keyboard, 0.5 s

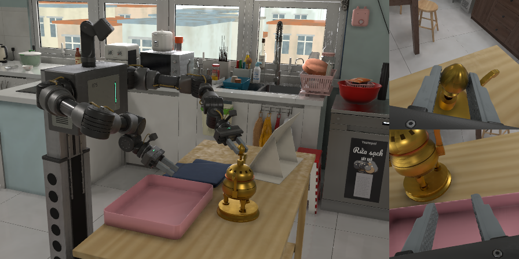R -71 650 1629, 83 49 -25, -28 -2 -96, 44. L 195 569 1660, 48 42 -77, -86 2 -52, 33. Base. Camera 842, 1 28 96, 100 -2 0

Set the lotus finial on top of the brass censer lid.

L> f18 x33
